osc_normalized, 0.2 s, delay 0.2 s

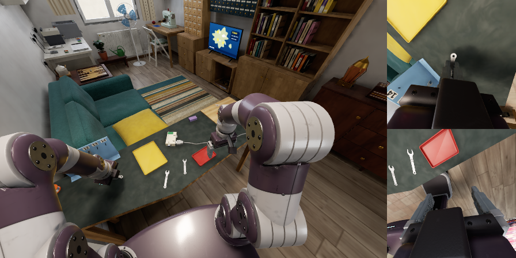R 316 -266 183, 0 0 -100, 0 -100 0, 94. L 424 225 77, 32 3 -95, -85 46 -27, 9. Base. Camera 16 -28 716, 65 -24 -73, -34 -94 0

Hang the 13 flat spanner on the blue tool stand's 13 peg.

[0.000, 0.000, 0.000, 0.000, 0.000, 0.000, -1.00, 0.061, 0.029, 0.033, -0.052, -0.163, 0.143, 1.00, 0.000, 0.000, 0.000]
